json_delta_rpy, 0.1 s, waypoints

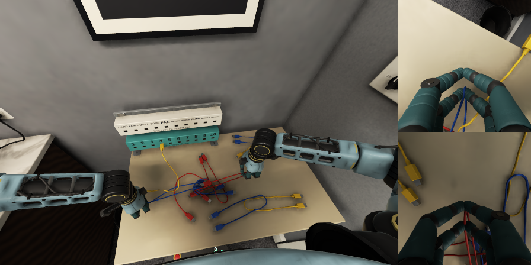R 366 -263 845, 0 0 -100, -100 1 0, 0, tips 18 -6 130, 19 5 130, -19 5 131, -19 -5 131. L 308 181 825, 0 -1 -100, 92 40 0, 0, tips 19 3 132, 19 -6 132, -19 -6 132, -19 4 132. Base. Camera 129 -13 1449, 62 -11 -77, -17 -99 0

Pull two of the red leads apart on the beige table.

{"right": {"position": {"x": 1.2, "y": -3.0, "z": -0.4}, "rotation": {"roll": -0.4, "pitch": -0.2, "yaw": -0.2}, "thumb": {"thumb_x": 0.2, "thumb_y": 26.0, "thumb_z": -17.5}, "index": {"index_x": 0.0, "index_y": -36.8, "index_z": -30.5}, "middle": {"middle_x": 0.0, "middle_y": -37.5, "middle_z": -30.7}, "ring": {"ring_x": 0.0, "ring_y": 37.9, "ring_z": -30.8}}, "left": {"position": {"x": -0.6, "y": 2.4, "z": -0.4}, "rotation": {"roll": 0.5, "pitch": 0.2, "yaw": 1.0}, "thumb": {"thumb_x": -0.1, "thumb_y": -29.5, "thumb_z": -21.0}, "index": {"index_x": 0.0, "index_y": 40.4, "index_z": -33.5}, "middle": {"middle_x": 0.0, "middle_y": 39.4, "middle_z": -32.4}, "ring": {"ring_x": 0.0, "ring_y": -38.9, "ring_z": -33.0}}, "base": {"forward": 0.0, "left": 0.5, "turn_left": 0.0}}
